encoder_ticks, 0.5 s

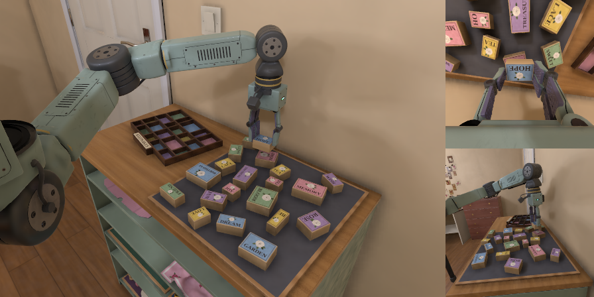R joints -25 104 83 86 78 96 122, 762 -185 99, 4 -1 -100, 8 100 -1, 51. Torso joints 578. Base. Camera 107 -429 494, 73 42 -53, 50 -87 0
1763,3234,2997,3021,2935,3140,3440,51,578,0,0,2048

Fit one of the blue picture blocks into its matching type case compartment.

1568,3213,2954,3136,2931,3154,3641,41,578,0,0,2048
